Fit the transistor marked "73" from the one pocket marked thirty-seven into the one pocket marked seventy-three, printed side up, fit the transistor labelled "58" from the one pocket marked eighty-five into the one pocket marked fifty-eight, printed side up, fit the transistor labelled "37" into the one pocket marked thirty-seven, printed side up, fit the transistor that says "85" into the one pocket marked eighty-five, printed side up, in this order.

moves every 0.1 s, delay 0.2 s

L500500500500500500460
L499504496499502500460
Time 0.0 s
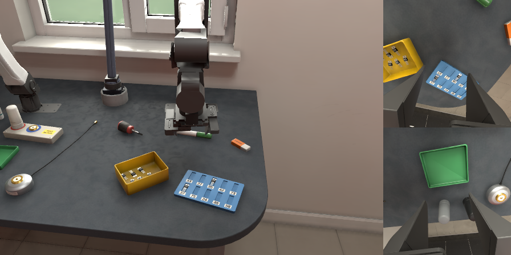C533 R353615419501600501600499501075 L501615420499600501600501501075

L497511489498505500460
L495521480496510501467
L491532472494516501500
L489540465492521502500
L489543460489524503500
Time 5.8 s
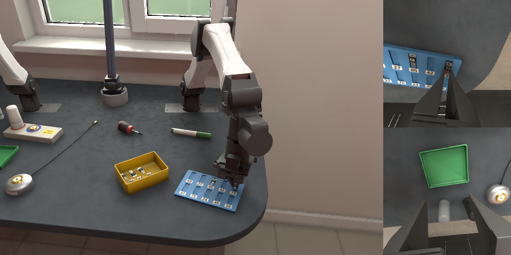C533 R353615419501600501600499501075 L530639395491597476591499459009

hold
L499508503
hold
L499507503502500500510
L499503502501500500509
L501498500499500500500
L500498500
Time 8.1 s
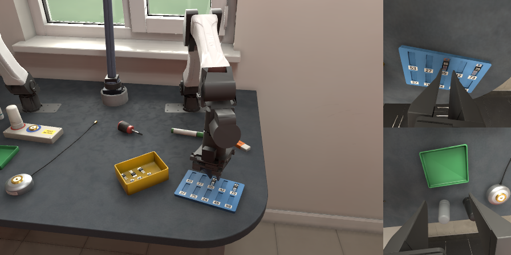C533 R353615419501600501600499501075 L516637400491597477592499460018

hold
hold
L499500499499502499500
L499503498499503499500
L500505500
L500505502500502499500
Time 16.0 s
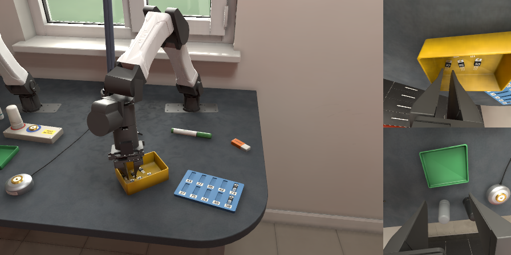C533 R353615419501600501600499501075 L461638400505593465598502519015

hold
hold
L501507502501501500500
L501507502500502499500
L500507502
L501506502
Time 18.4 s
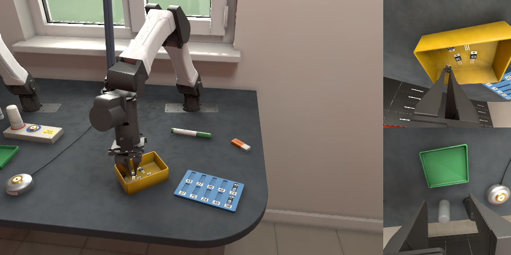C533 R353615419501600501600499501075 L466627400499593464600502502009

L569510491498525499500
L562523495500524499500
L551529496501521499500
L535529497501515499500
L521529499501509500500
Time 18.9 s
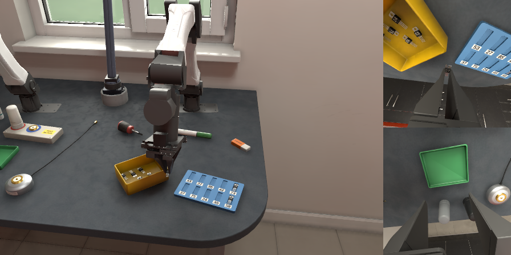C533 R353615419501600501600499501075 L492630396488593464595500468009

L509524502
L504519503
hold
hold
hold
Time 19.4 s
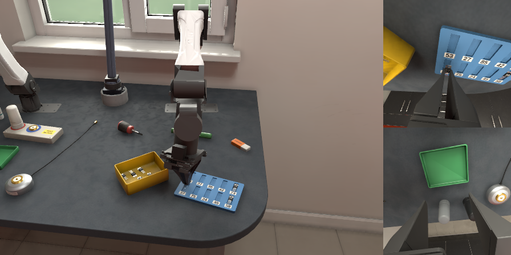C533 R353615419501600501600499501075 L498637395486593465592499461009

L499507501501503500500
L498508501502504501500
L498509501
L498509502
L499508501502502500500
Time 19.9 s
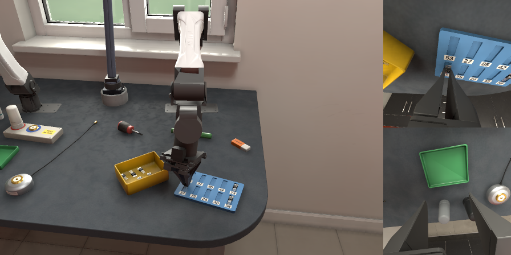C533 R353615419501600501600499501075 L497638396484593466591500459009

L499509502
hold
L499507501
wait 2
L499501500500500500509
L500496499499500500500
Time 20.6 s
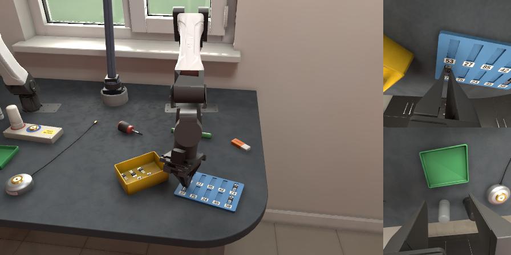C533 R353615419501600501600499501075 L497639396484593467591500458009

L501496499
L499496499
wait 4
L498486497498497500500
L495477497498492500500
L486468500498479500500
L476465503498467501500
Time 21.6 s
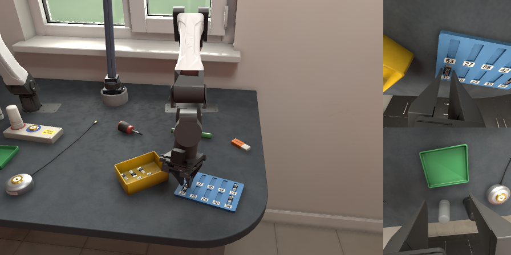C533 R353615419501600501600499501075 L497638396485593467591500459018

L466467506498459502500
L461474507498456502500
L458483509500455502500
L456489510501455501500
L456492510501456501500
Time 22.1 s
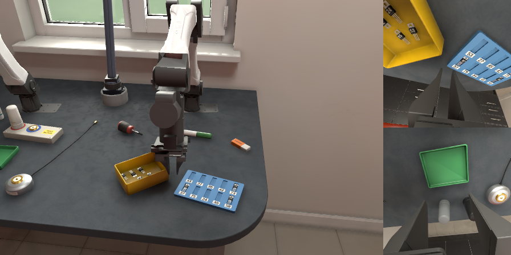C533 R353615419501600501600499501075 L483628399504593464599502516018

L458497509501460500500
L467506510502469500500
L478513509502480499500
L488514506
L494510502501496499500
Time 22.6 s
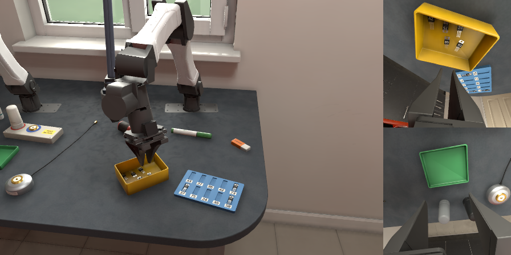C533 R353615419501600501600499501075 L468627403520594472578503563018

L498508502
hold
hold
L503513500
L504519500502499499500
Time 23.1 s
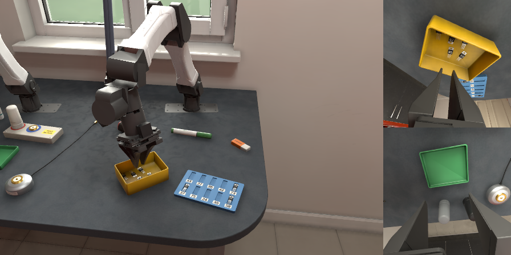C533 R353615419501600501600499501075 L466628403520594472576503565018

L504526501502499500500
L503528502
L503526501
L502521501
L502516501
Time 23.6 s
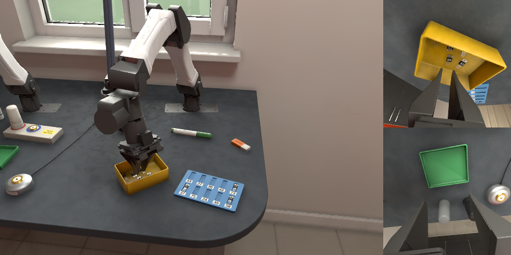C533 R353615419501600501600499501075 L467636403520594473575503566018

L502513501502499500500
hold
hold
hold
hold
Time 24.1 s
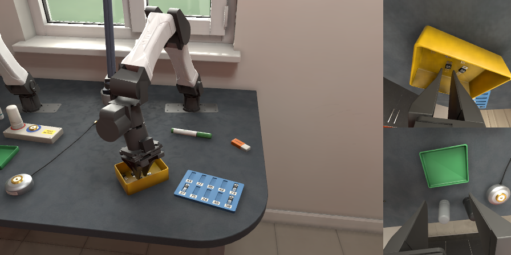C533 R353615419501600501600499501075 L467639403520594473575502566018

hold
L500507501500500500500
hold
L501508502
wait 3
L500502500500500500497
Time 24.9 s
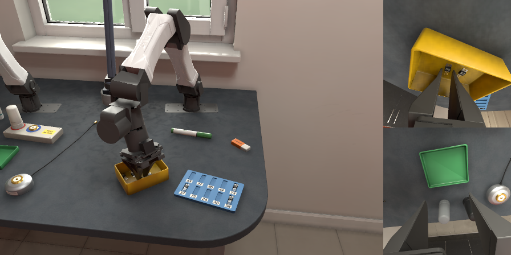C533 R353615419501600501600499501075 L467640403520594473575503566018

L499501500
L500500500500500500497
hold
L500501500500500500497
hold
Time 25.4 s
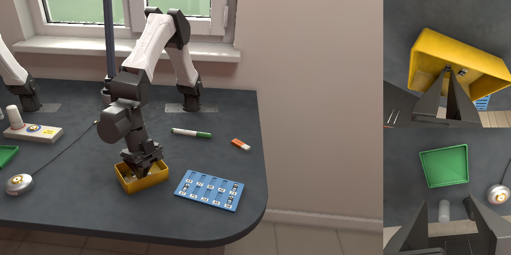C533 R353615419501600501600499501075 L467640403520594473575503566012

L499500500500500500497
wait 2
L499488498499502501500
L499475497498506501500
L503457497498516501500
L512446497497525500500
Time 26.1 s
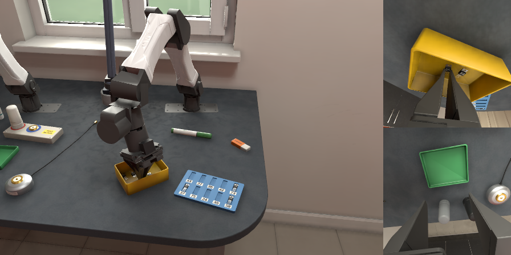C533 R353615419501600501600499501075 L467638404520594473576502564009

L533456497496533500500
L553477496496536499500
L566497495497538498500
L570509495498539498500
L571516496499540498500
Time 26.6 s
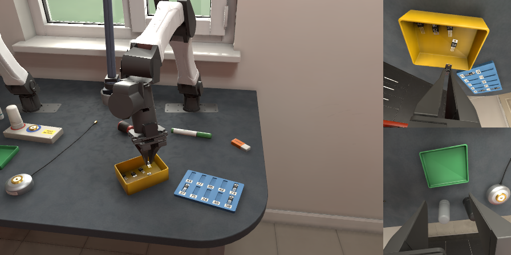C533 R353615419501600501600499501075 L482626402507593464597503525009

L570518497500539499500
L563514496498535498500
L554514494498530499500
L538520498500521499500
L524525502502513500500
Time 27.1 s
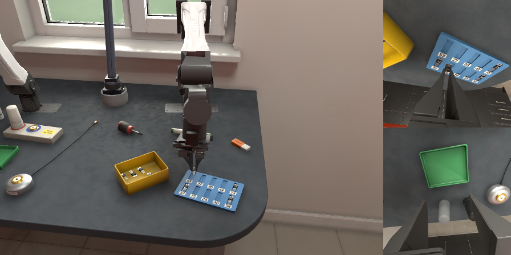C533 R353615419501600501600499501075 L508630400491592463597499475009

L512520503
L506514502
L502510502
hold
hold
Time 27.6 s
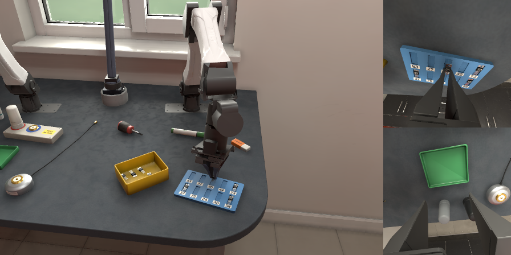C533 R353615419501600501600499501075 L516637400486593465592499461009

hold
L500507501502499501500
L499507500502498501500
L499508500
L500508500502498501500
L501509499
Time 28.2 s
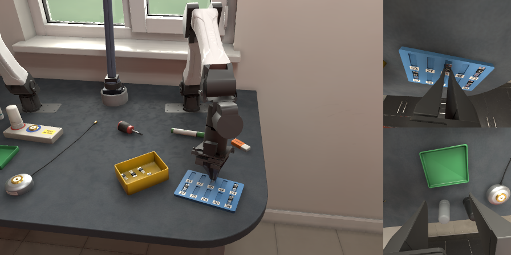C533 R353615419501600501600499501075 L516638401486593466592500461009

L500509499502499501500
L500507499
hold
hold
L500502499500500500509
L500497498499500500500
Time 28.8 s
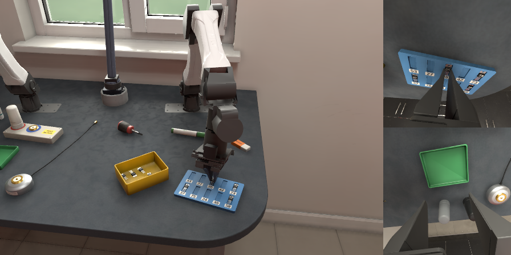C533 R353615419501600501600499501075 L516639401486593467593500462009

hold
L501497498
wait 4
L501489497498500500500
L501480496
L500467499
L500455502498500499540
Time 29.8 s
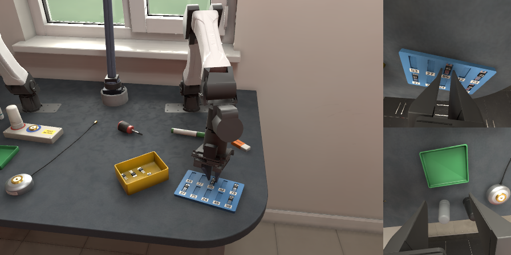C533 R353615419501600501600499501075 L516637401486593467593501462018

L499448507498500499540
L500448510497500499540
L500457512498500500527
L499468510
L499479506
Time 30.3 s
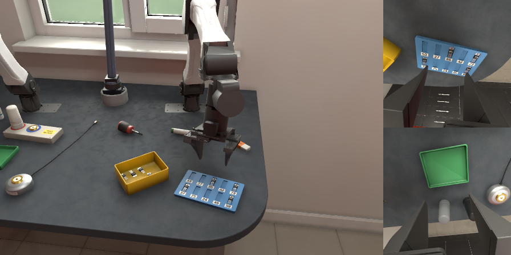C533 R353615419501600501600499501075 L515620404486593467593500462075

hold
hold
hold
hold
hold
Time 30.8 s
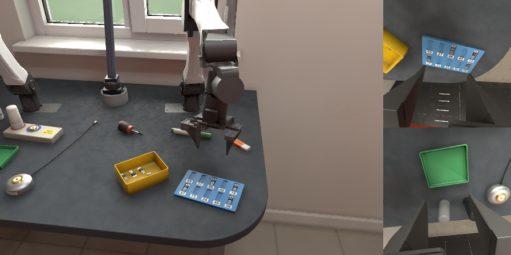C533 R353615419501600501600499501075 L515618406486593467593501462075

hold
hold
hold
hold
hold
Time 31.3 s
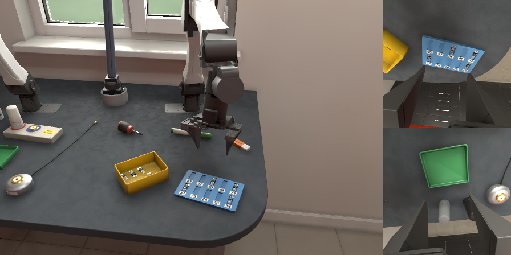C533 R353615419501600501600499501075 L515618406486593467593501462075

done
